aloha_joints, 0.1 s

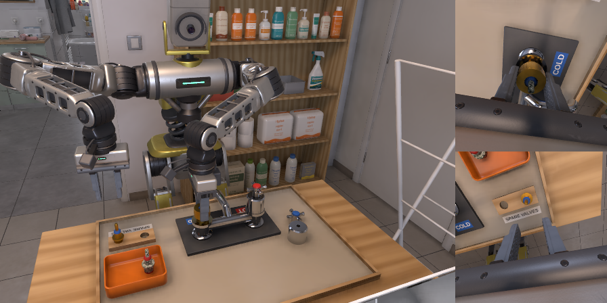R joints 122 59 -124 105 -76 81 -135, 430 -301 995, 0 0 -100, -10 -100 0, 36. L joints 100 -10 -113 55 -68 76 148, 490 -87 934, 0 0 -100, -100 6 0, 40. Torso joints 412. Base. Camera 1138 -274 1437, -84 33 -44, 35 94 2
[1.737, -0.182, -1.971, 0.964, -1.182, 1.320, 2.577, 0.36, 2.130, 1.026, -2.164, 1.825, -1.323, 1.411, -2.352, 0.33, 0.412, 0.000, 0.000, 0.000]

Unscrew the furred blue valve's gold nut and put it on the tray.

[1.781, -0.169, -1.946, 0.979, -1.163, 1.357, 2.577, 0.00, 2.131, 1.027, -2.164, 1.826, -1.323, 1.411, -2.352, 0.33, 0.412, 0.000, 0.000, 0.000]
